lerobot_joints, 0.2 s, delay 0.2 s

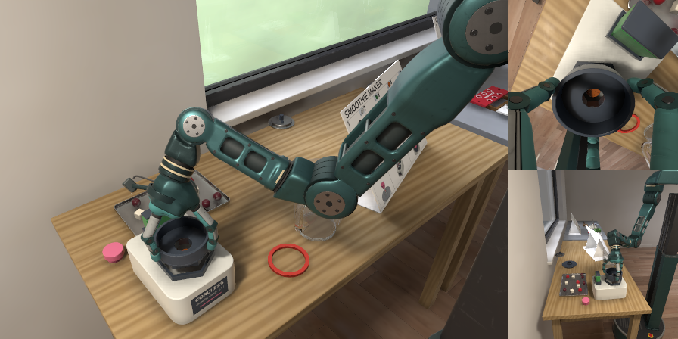R joints -48 22 96 33 -95 130, 332 367 155, 0 -2 -100, 30 -95 2, 106, tips 0 -62 153, 53 31 153, -53 30 153. Torso joints 825. Base. Camera -249 480 742, 73 -35 -59, -44 -90 -2
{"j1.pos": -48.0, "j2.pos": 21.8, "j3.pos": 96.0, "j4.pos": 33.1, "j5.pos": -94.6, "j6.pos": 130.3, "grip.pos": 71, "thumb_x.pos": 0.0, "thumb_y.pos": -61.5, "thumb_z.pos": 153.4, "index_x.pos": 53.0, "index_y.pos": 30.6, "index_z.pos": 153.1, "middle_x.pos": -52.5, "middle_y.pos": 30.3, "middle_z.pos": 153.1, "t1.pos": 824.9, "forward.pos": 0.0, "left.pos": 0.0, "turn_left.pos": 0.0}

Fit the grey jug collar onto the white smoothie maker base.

{"j1.pos": -47.9, "j2.pos": 21.1, "j3.pos": 96.3, "j4.pos": 33.1, "j5.pos": -93.6, "j6.pos": 129.7, "grip.pos": 61, "thumb_x.pos": 0.0, "thumb_y.pos": -50.6, "thumb_z.pos": 153.5, "index_x.pos": 31.0, "index_y.pos": 19.6, "index_z.pos": 152.1, "middle_x.pos": -31.5, "middle_y.pos": 20.3, "middle_z.pos": 152.1, "t1.pos": 824.9, "forward.pos": 0.1, "left.pos": 0.0, "turn_left.pos": 0.0}
